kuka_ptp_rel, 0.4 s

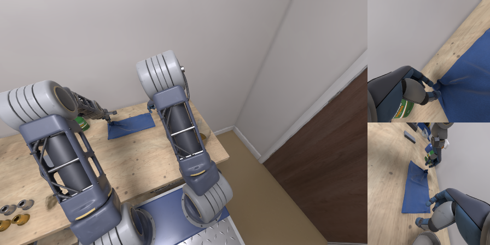R joints -14 35 -26 104 72 48 -111, 724 -83 125, 0 0 -100, 60 80 0, 21, tips 12 16 104, 12 63 105, 5 36 62, -8 34 56. L joints 11 41 6 97 2 5 -7, 809 192 78, 0 -1 -100, -100 -5 0, 7, tips 13 -26 105, 13 -53 105, 5 -36 62, -8 -34 55. Torso joints 593. Camera 135 -29 681, 61 -25 -75, -38 -92 0

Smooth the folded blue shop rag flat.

R: PTP_REL {A1 0.03, A2 -3.39, A3 -0.65, A4 4.22, A5 0.14, A6 -1.37, A7 -0.37}
R: GRIP(21.3)
L: PTP_REL {A1 -19.41, A2 2.30, A3 -22.16, A4 -1.00, A5 8.54, A6 1.72, A7 15.35}
L: GRIP(6.9)
